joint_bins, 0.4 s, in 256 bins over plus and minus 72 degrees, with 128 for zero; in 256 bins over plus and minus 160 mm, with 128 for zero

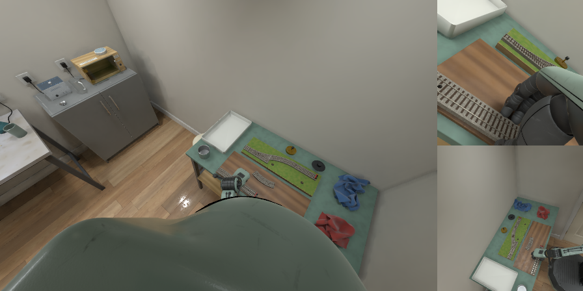R joints -21 -13 105 -22 -62 38, 469 99 32, 0 0 -100, 98 -20 0, 34, tips 19 29 149, 31 81 150, 8 82 150, -13 50 69. Torso joints 737. Base. Camera 94 33 946, 50 26 -82, 46 -89 0

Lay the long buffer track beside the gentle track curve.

133 129 138 133 120 118 42 129 129 128 128 128 128 128 128 128 128 129 127 128 128 128 128
